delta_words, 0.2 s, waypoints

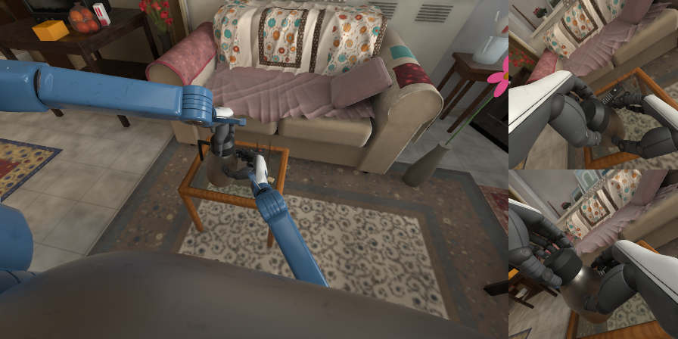R -87 612 555, -82 30 49, 52 1 85, 84, tips 18 25 176, 29 128 181, 6 131 178, -17 135 173, -39 133 153. L -105 528 576, 1 100 3, -13 4 -99, 82, tips 5 -16 175, 31 -116 178, 7 -122 178, -19 -116 172, -39 -115 155. Camera 765, 0 76 65, 100 0 0

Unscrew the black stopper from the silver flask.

R left 5 down 2 away 5 cw 2 open 9t504494501i500508498m500504500r500500500l499504498 L right 5 down 3 near 8 tipnear 2 ccw 23 close 15t518467497i499518498m499515498r501505500l500500500
